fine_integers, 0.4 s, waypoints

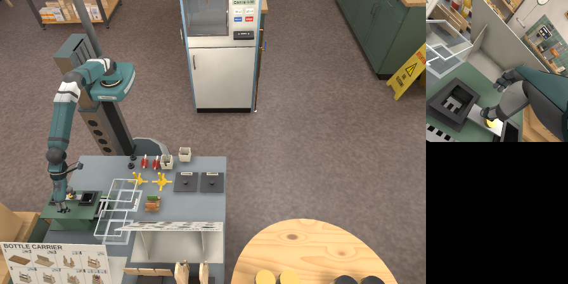R 103 -759 943, 0 1 -100, 4 -100 -1, 55, tips 20 11 125, 23 81 126, 6 80 125. Base. Camera 874 -1287 2067, -11 64 -76, 99 11 -5
10335,-75898,94275,-31358,-574,10,5502,1965,1051,12455,2343,8068,12555,609,8038,12530,0,0,0

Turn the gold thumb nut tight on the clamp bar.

7924,-76429,94205,-31412,-468,270,4746,1269,1758,12367,2428,8152,12542,605,8095,12524,0,0,0
